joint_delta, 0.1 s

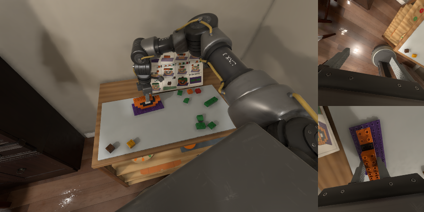R joints 99 23 -116 82 -69 11 71, 590 -229 91, 1 -1 -100, -98 20 -1, 31. L joints 146 39 -138 95 -81 40 131, 492 405 376, 0 0 -100, 0 -100 0, 110. Torso joints 684. Base. Head -30 50. Camera 114 -38 615, 56 -32 -76, -50 -87 0

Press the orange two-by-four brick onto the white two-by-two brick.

R486497496486509499492469 L496495499493500502496500 T499
